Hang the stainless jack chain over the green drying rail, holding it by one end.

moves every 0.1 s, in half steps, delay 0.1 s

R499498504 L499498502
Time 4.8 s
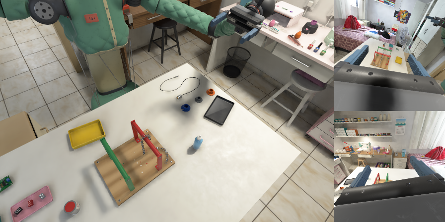C554 R402536358569507428430479431110e243563420 L556576388428507431431495572110e586647526

L495506494501500498500
R498496503 L486520482505498494500
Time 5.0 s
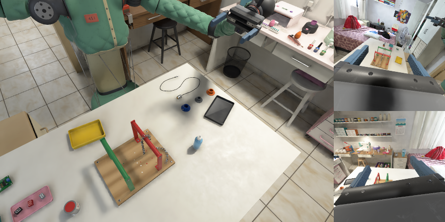C554 R402536358569507428430479431110e243563420 L556576388428507431431495572110e586647526

R499496502 L476538465510498490500
L466554451514498488500
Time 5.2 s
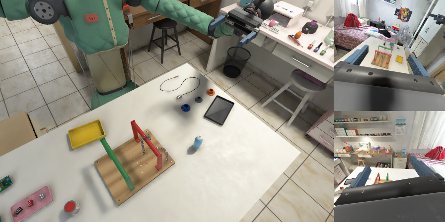C554 R402536358569507428430479431110e243563420 L555578386428509431431495572110e586647525

L459568438516496485500
L457572434519494481500
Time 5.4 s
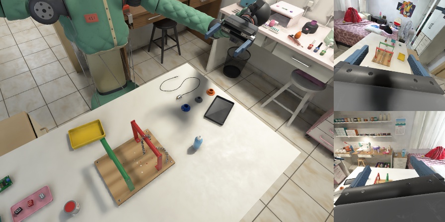C554 R402535358569507428430479431110e243562420 L551586379429517432430494571110e586646522

L456572431520494480500
L453574429520496480487
